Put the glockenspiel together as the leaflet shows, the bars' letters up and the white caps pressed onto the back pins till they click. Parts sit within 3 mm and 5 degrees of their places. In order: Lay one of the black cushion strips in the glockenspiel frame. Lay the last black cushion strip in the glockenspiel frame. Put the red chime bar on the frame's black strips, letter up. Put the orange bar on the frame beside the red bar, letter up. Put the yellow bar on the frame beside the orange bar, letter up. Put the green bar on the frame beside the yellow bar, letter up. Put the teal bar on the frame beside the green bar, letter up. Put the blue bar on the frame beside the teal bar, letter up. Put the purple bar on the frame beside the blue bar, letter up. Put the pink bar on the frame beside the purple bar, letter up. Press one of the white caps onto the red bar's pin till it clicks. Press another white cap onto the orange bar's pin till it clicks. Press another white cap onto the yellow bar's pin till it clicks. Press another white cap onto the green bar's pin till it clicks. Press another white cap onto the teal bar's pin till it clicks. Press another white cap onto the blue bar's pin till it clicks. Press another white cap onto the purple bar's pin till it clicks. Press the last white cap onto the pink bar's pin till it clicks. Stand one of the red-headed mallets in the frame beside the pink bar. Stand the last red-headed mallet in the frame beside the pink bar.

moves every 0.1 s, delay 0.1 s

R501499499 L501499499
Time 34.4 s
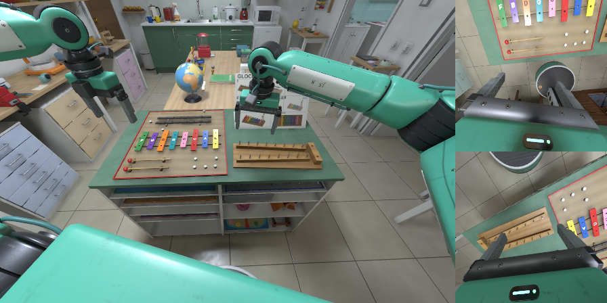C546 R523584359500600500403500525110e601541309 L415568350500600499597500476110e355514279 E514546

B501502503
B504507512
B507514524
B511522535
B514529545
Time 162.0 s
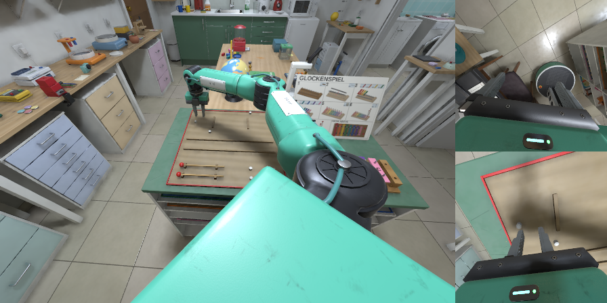C548 R458629435500600500599500488031e529567377 L353567216501600500569500573110e385513129 E454548

R492515502
R499510501
hold
hold
hold
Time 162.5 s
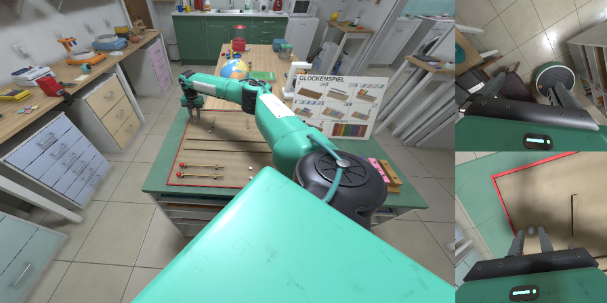C548 R454634436500600500599500488031e525569376 L353567216501600500569500573110e385513129 E454548

R501500499
R501502498
R501503497
R500504497500501499500
R500504497
R500504497500500500500
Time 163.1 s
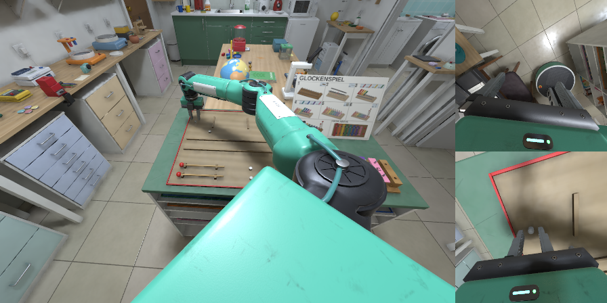C548 R453636435501600500599499487031e525570376 L353567216501600500569500573110e384513129 E454548

R501504498
R501504499
R501504499
R501504499
R501504499
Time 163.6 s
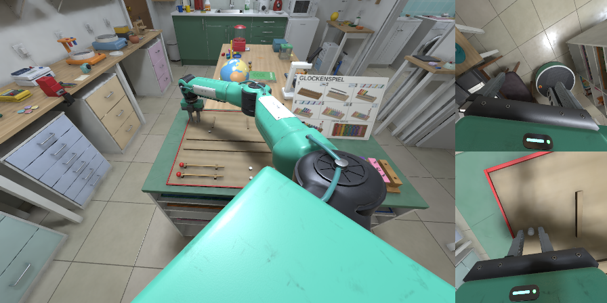C548 R453639434501600500599499488031e525571376 L353567216501600500569500573110e385513129 E454548

R501504499
R501505499
R501505500
R500504500
R501499499
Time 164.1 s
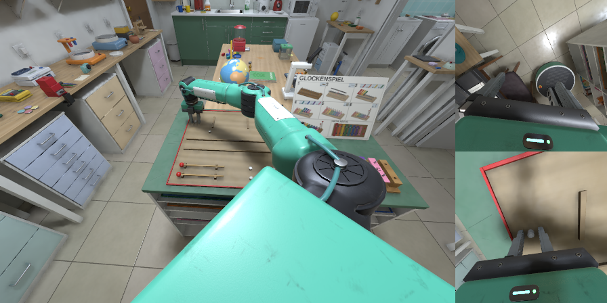C548 R453641435500600500599500488031e524572376 L353567216501600500569500573110e384513129 E454548

hold
hold
hold
hold
hold
R500499500500500500469
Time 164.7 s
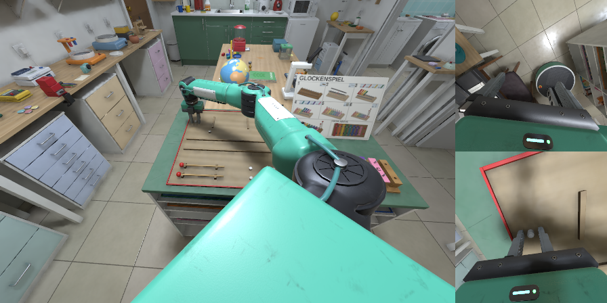C548 R454641434501600500599499488031e525572376 L353567216501600500569500573110e385513129 E454548

hold
hold
hold
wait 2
R501487499
R503475498
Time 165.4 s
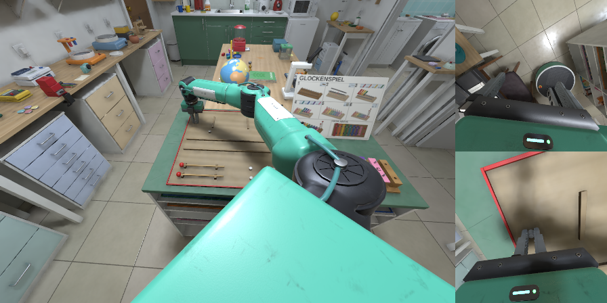C548 R453640434501600500599499488013e525571376 L353567216501600500569500573110e385513129 E454548

R512469493
R523470487
R536479481
R544488477
R548494474
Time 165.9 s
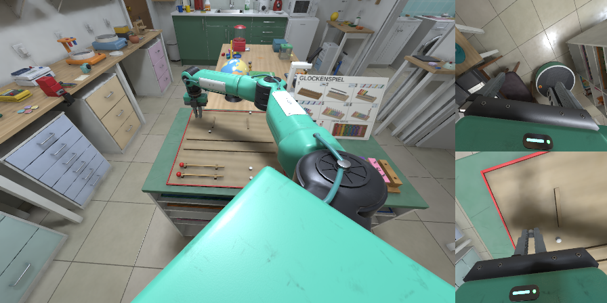C548 R465627428500600501599500488013e547566377 L353567216501600500569500573110e385513129 E454548

R548494473
R548494474
R547495474
R547495474
R547494474
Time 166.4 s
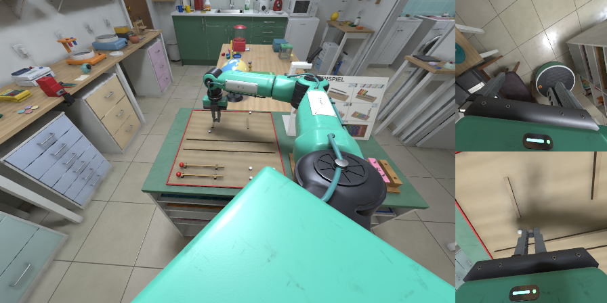C548 R490624414500600501599500488013e576563371 L352567216501600500569500573110e384513129 E454548

R548494474
R547494474
R547494474499500500500
R548494473
R547494474
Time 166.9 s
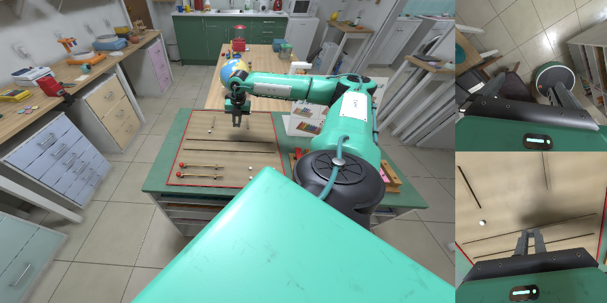C548 R516621400500600501599500488013e601557357 L352567217501600500569500573110e384513129 E454548

R547495474
R547496474e537489464
R547496474
R547497474
R547498473
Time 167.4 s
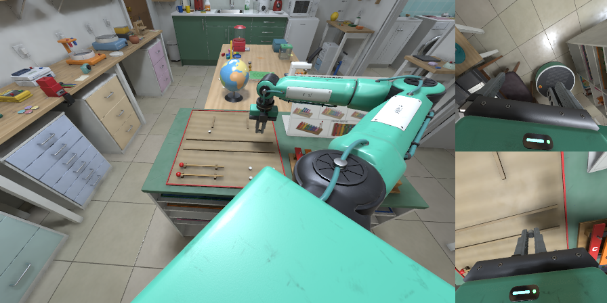C548 R542619386500600501599500488013e622550335 L352567217501600500569500573110e384513129 E454548

R547499474e527488453
R547500474e524489451
R546500475e520489451
R545501475e517491451
R540502477
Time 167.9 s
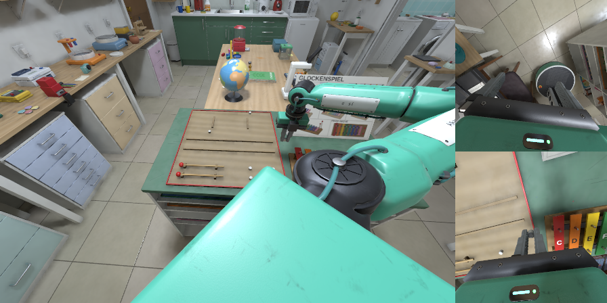C548 R567619372500600500599500488013e634544307 L352567217501600500569500573110e384513129 E454548

R534504481
R522510487
R510515494
R504511498
hold
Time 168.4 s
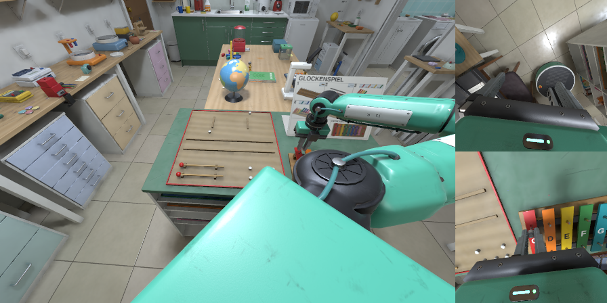C548 R580625365500600500599500488013e636541298 L352567217501600500569500573110e384513130 E454548

hold
R501499499
hold
hold
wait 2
R500500499
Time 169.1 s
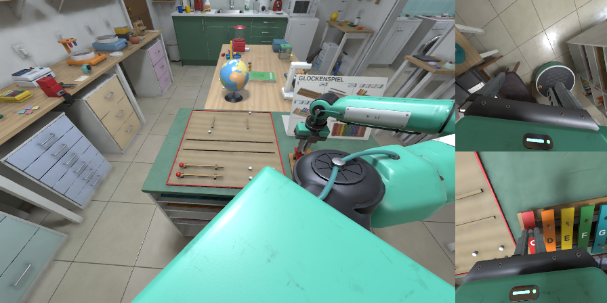C548 R580625365501600500599500488013e636541297 L352567217501600500569500573110e384513130 E454548

R500502500
R500504500e500503502
R501505500e501505500
R501505499e500503501
R501504499
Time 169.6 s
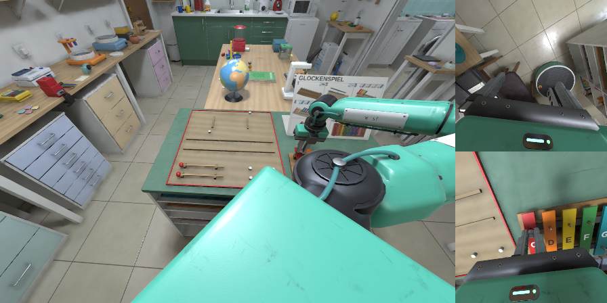C548 R580627366500600500599500488013e636542298 L352567217501600500569500573110e384513130 E454548

R500504499
R500505499
R501505499
R501504499
R501505499
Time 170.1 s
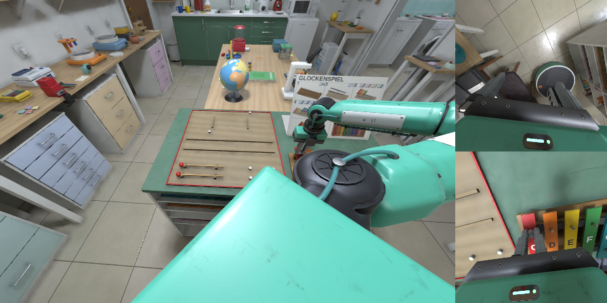C548 R580629366500600501599500488013e636542299 L352567217501600500569500573110e384513130 E454548

R501507499
R501499500
R501499499
hold
hold
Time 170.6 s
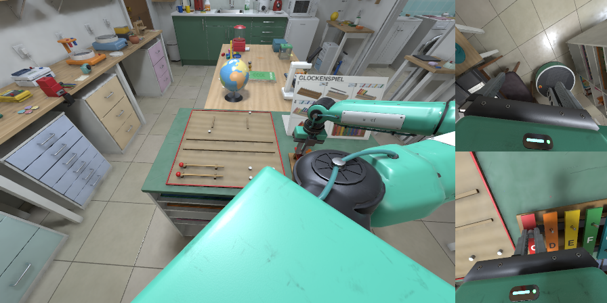C548 R580629366500600500599500488013e636542299 L352567217501600500569500573110e384513130 E454548

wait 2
R501498498
R501497498
hold
R501496499
hold
R501497499
hold
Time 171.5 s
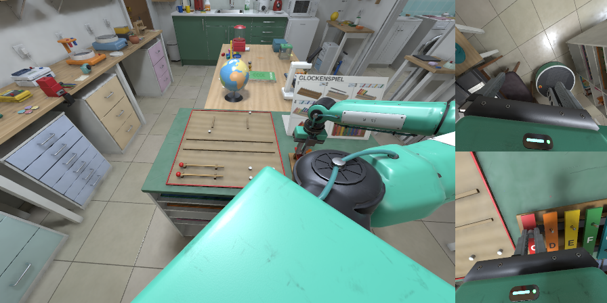C548 R580629365500600500599500488013e636542299 L352567217501600500569500573110e384513129 E454548

hold
R500499499
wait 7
R500499499500500500513
hold
hold
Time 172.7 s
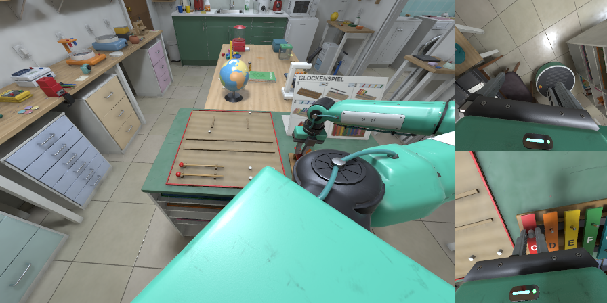C548 R580629366501600500599499488026e636542299 L352567217501600500569500573110e384513130 E454548

hold
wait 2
R501486500
R500473503500500500503
R493474515
R485481529e494507529
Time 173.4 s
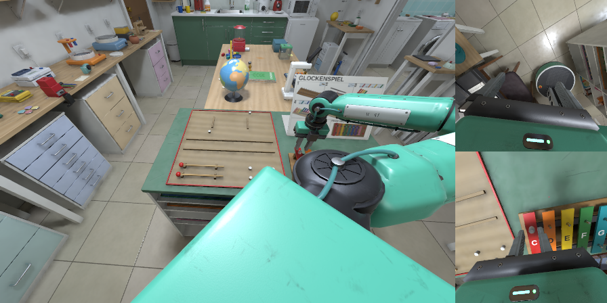C548 R579621369501600500599499488029e636541301 L352567217501600500569500573110e384513130 E454548

R480490541e490512542
R478497547e485513549
R477500548
R476500547
R476500547
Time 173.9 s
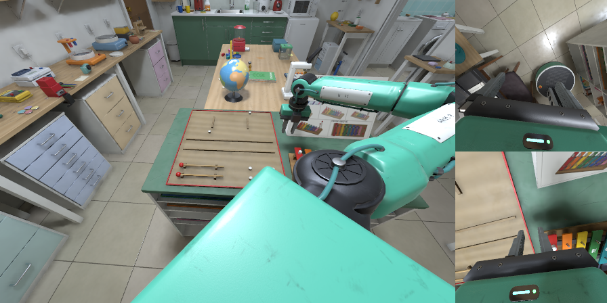C548 R566619394500600499599499488029e627547326 L352567217501600500569500573110e384513129 E454548

R477501548
R477503547
R477504547
R477505547
R477506547
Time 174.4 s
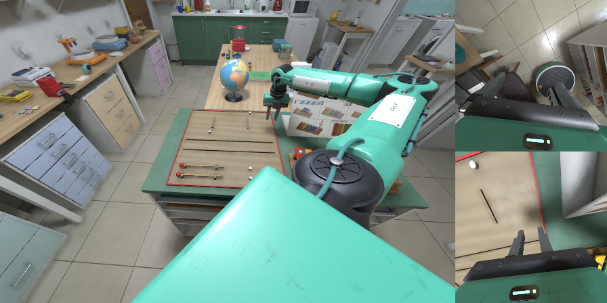C548 R553621420500600499599500488029e610554349 L352567217501600500569500573110e384513129 E454548

R477508547501499500500
R477509547
R477509547
R478509546e451511528
R481509542502500500500e452508524
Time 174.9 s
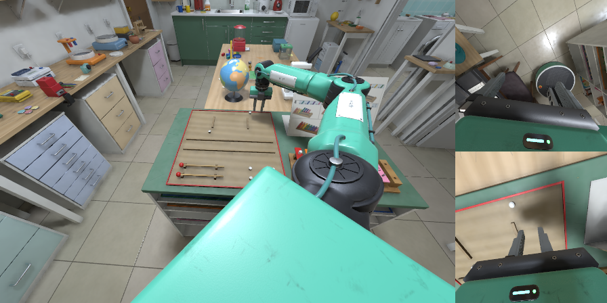C548 R540627447500600499599500488029e586562367 L352567217501600500569500573110e384513129 E454548

R484510535e455509519
R491514522e466509514
R497516510
R500510503
hold
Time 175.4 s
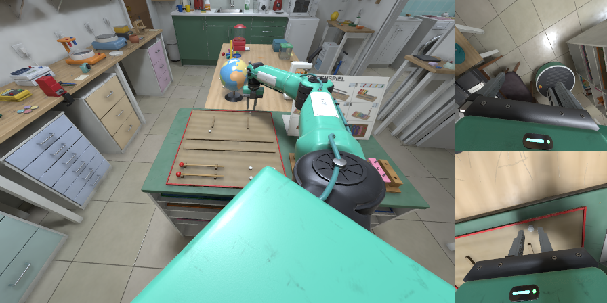C548 R535633457500600500599500488029e571565372 L352566216501600500569500573110e384513129 E454548

hold
hold
R501500499500500500503
R501502498
R500503497
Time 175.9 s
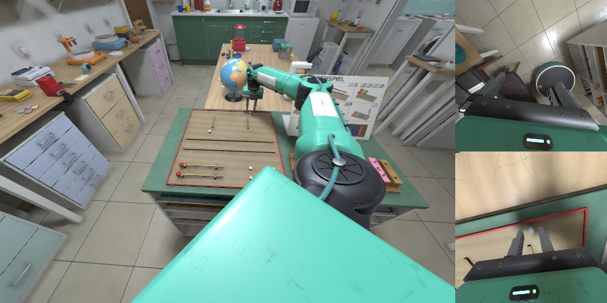C548 R535634457500600500599500488032e571565372 L352567216501600500569500573110e384513129 E454548

R500503497
R500504497501501499500
R500504498
R500504498500500500500
R500504498
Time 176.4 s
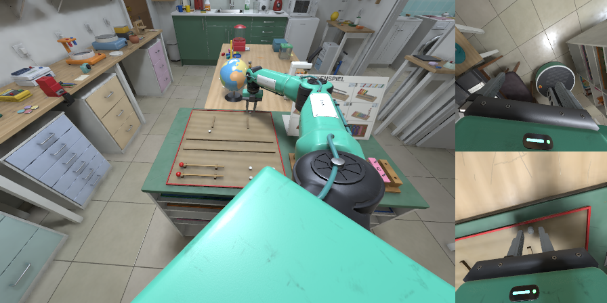C548 R535637457501600501599499488032e572566372 L352567216501600500569500573110e384513129 E454548

R500503499
R500503499
R500504499
R501504499
R501504499
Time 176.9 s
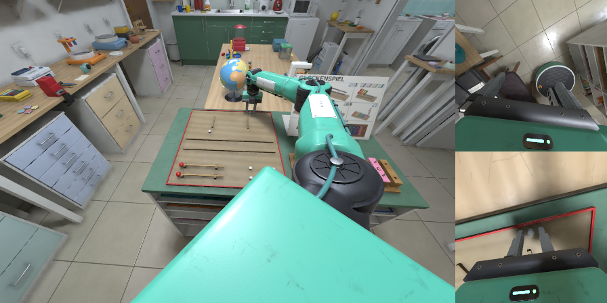C548 R535640456501600500599499488032e571567372 L352567216501600500569500573110e384513129 E454548

R500504499
R500504499
R500499499
hold
hold
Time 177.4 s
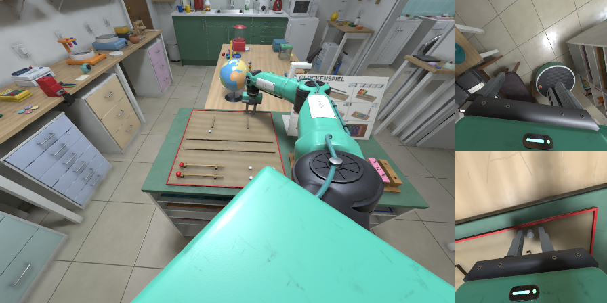C548 R535641457500600500599500488032e571568372 L352567217501600500569500573110e384513129 E454548

hold
hold
hold
R501499499500500500468
hold
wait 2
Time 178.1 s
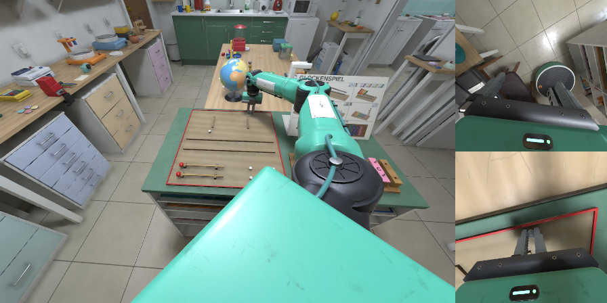C548 R535641456500600500599500488013e571568372 L352567216501600500569500573110e384513129 E454548

R500499499
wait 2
R500488499
R500476498
R501468493500498500500
R501467485500496500500
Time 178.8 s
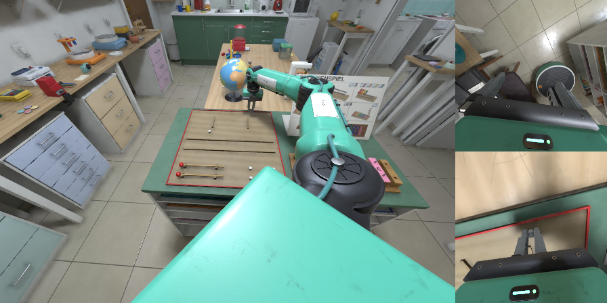C548 R535632455501600500599499489013e574564371 L352567216501600500569500573110e384513129 E454548

R501470473500491500500
R502475462500487500500
R503479457499486501500
R502481456499485501500
R502487460499487500500
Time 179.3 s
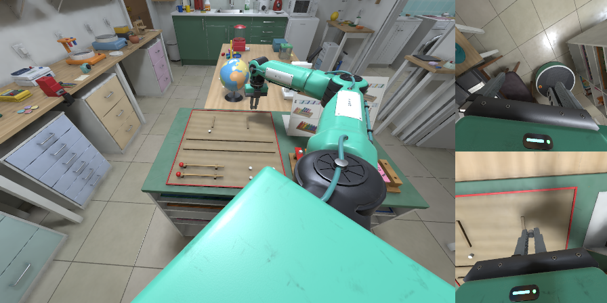C548 R536619436500600502599500512013e593559362 L352566216501600500569500573110e384513129 E454548

R502492465499489500500
R501495472499490500500
R501497478499492500500
R500499487
hold
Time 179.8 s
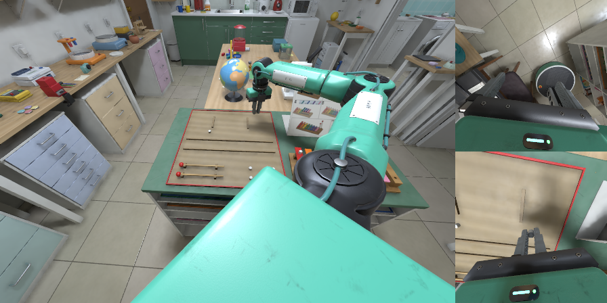C548 R536617423501600501596499527013e602557357 L352567217501600500569500573110e384513129 E454548

hold
R501499500
hold
hold
B501502497
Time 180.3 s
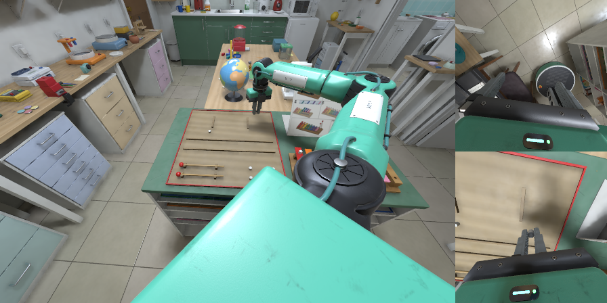C548 R536617423500600501596499527013e602557357 L352567217501600500569500573110e384513129 E454548

R500499499 B503507487
B505513473
B508520459
B511526448
B513530438
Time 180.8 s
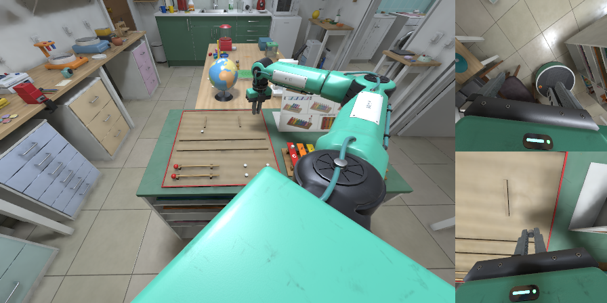C548 R536617423500600501596499527013e601557357 L352566217501600500569500573110e383513129 E454548

B514533432
B515534430
B516534428
B515532432
B513530438
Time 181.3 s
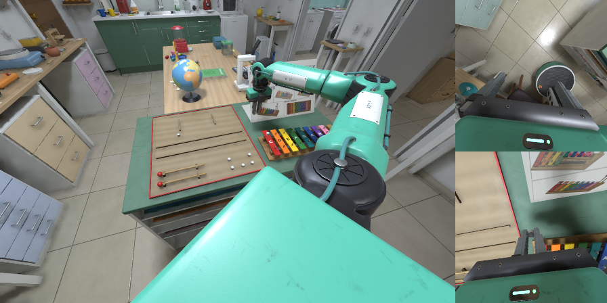C548 R536617423500600501596499527013e602557357 L352567217501600500569500573110e384513129 E454548

B511527446
B509521457
B506514471
B503507485
hold
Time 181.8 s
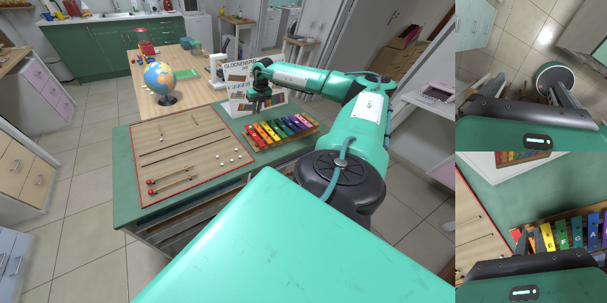C548 R537617423501600501596499527013e602557357 L352567217501600500569500572110e385513129 E454548

hold
hold
hold
R500499497
R501500489500497500500
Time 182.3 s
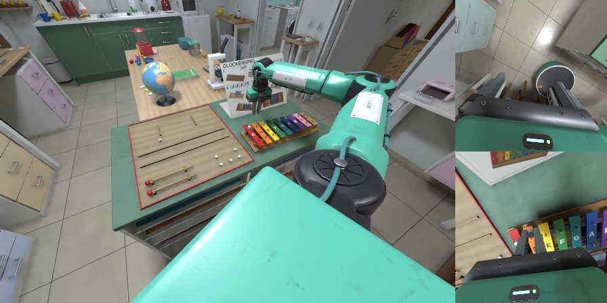C548 R536617423501600501596499527013e602557356 L352567217501600500569500573110e384513129 E454548

R503502480500493500500
R504506475500491501500
R503510475499491501500
R502513484
R501515492500498500500
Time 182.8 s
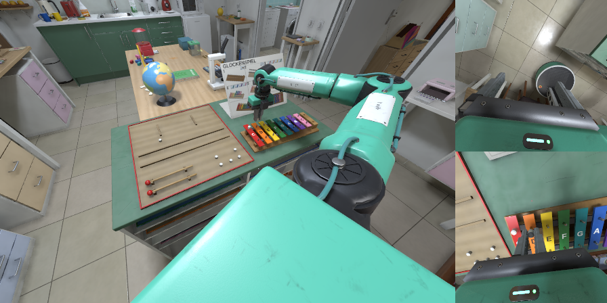C548 R538622412500600500592500539013e607555352 L352567217501600500569500573110e384513129 E454548

R500509497
R500502499
hold
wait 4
R501500499
R501502499
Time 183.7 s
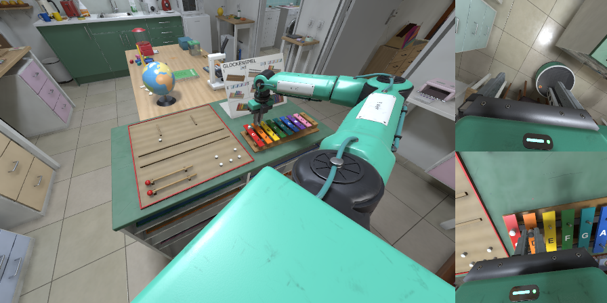C548 R538624412500600501592500540013e608555351 L352567217501600500569500573110e384513129 E454548

R502504498
R501504498
R501504499
R500504499
R500504499
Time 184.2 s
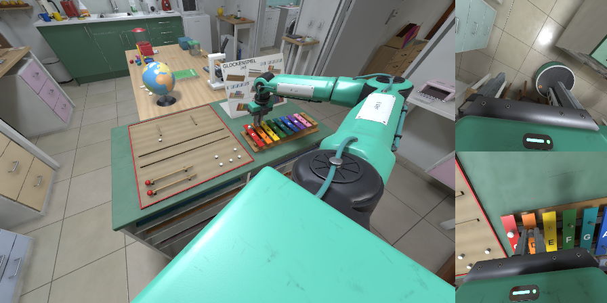C548 R538627411500600501592500540013e608555352 L352567217501600500569500573110e384513129 E454548

R501504499
R501504499
R500504499
R500505499
R500507499
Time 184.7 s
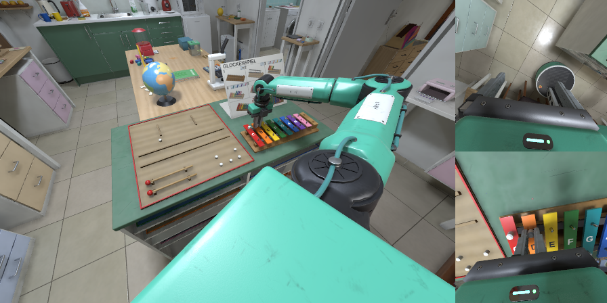C548 R538629412500600501592500540013e607555352 L352567217501600500569500573110e384513129 E454548

R501500500500500500500
hold
hold
hold
hold
hold
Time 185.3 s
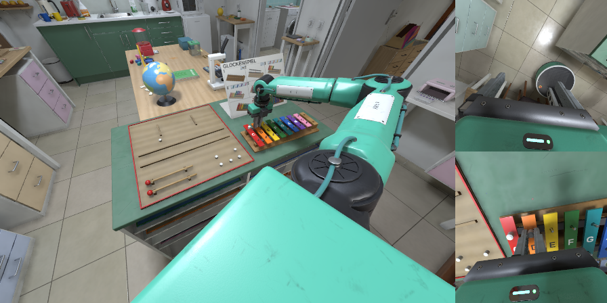C548 R538629412500600501592500540013e607555352 L352567217501600500569500573110e384513129 E454548

R501498499
R501497499
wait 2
R501497499500501499500
hold
R501497499500500500500
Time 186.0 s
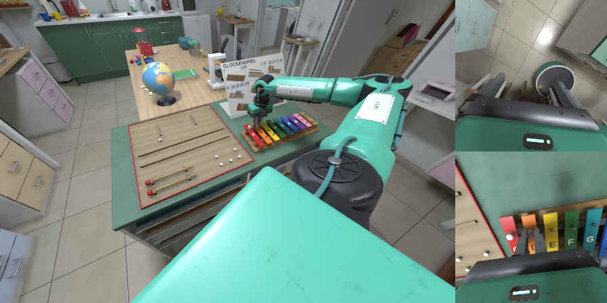C548 R538629411500600501592499539013e607555352 L352566217501600500569500573110e384513129 E454548

hold
hold
R500499499
hold
hold
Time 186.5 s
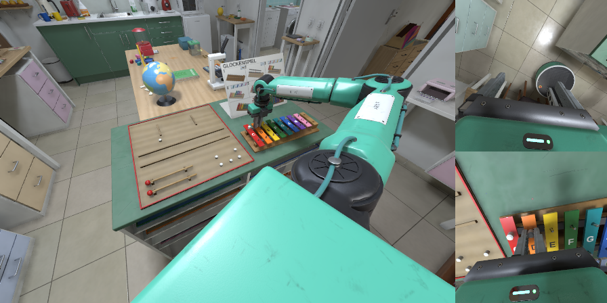C548 R538629411500600501592500539013e607555352 L352567217501600500569500573110e384513129 E454548

hold
R501499499500500500513
hold
hold
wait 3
R500485499
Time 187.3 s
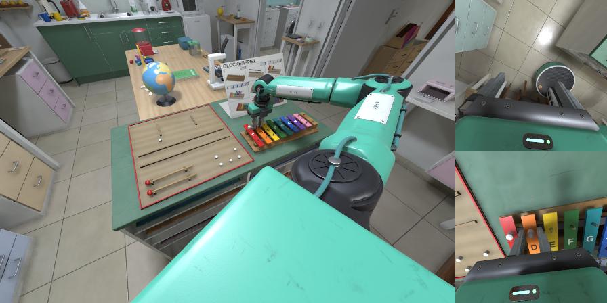C548 R538629411500600501592500539026e607555352 L352567217501600500569500573110e384513129 E454548

R497473499500500500506
R484473497
R467480495
R455489494
R450495493
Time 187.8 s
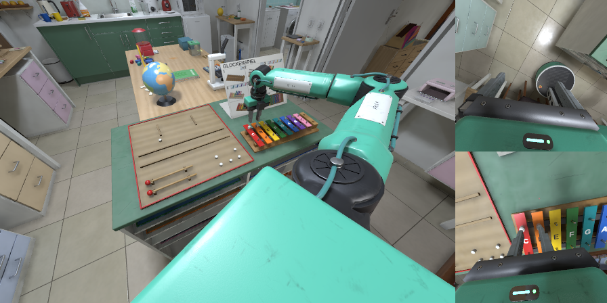C548 R528618410500600501592500539032e601557357 L352567217501600500569500573110e384513129 E454548

R448497492
R448499492
R447500492
R447501492e458507521
R447503492e457505519
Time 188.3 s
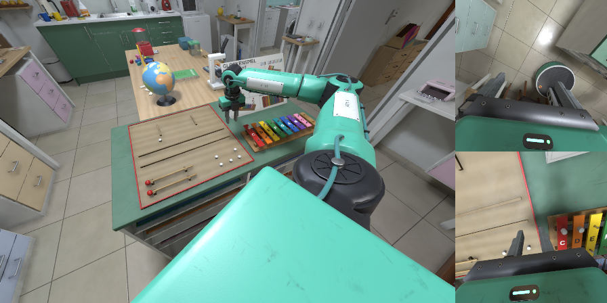C548 R498618406500600500592500539032e581562369 L352567217501600500569500573110e384513129 E454548

R448504493
R449505493
R449506492
R449506492
R447506492
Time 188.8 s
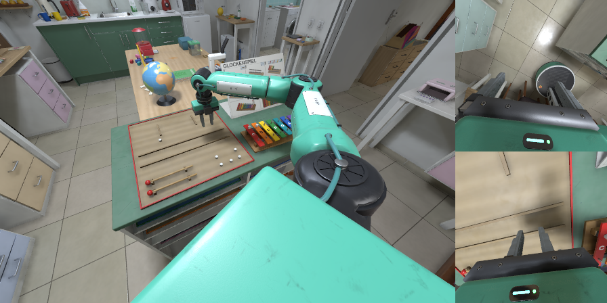C548 R469621403500600500592500539032e556566376 L352566216501600500569500573110e384513129 E454548

R447506493
R448506493
R449505493
R448505492
R448506493501500500500
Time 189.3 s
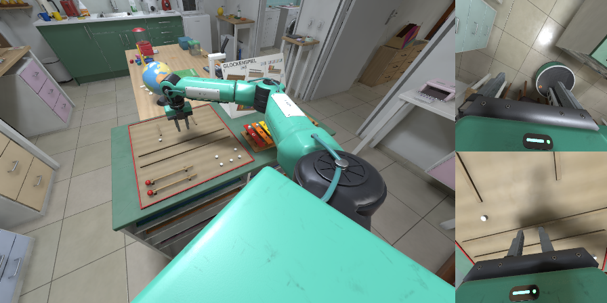C548 R440625399500600500592500539032e527570376 L353567216501600500569500573110e385513129 E454548

R450506493
R455506494
R463507495
R478512497
R490516499
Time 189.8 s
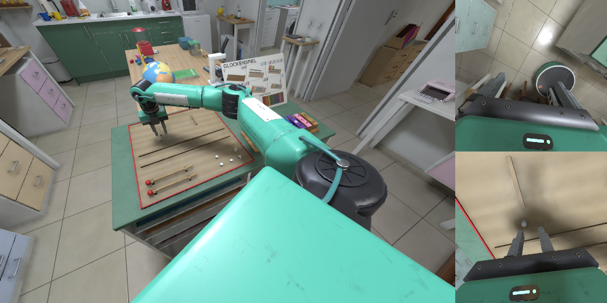C548 R415629396501600500592499539032e504572370 L353567216501600500569500573110e385513129 E454548

R498511500
hold
hold
hold
hold
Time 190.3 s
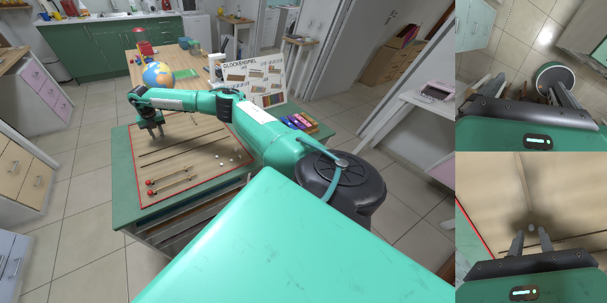C548 R413633395501600501592499539032e503573370 L353567216501600500569500573110e385513129 E454548

hold
R502499501
hold
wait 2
R501501500
R501503499
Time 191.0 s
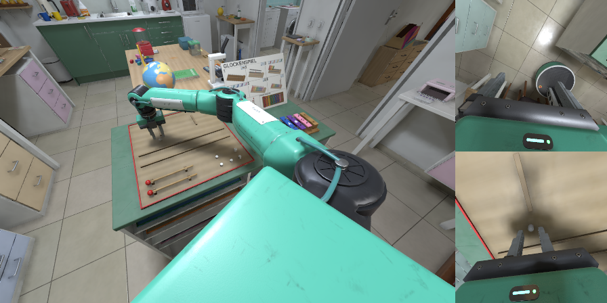C548 R414633396501600501592499539032e503573370 L353567216501600500569500573110e385513129 E454548

R502504499500499500500
R502504500
R501505500
R501505499
R501504499
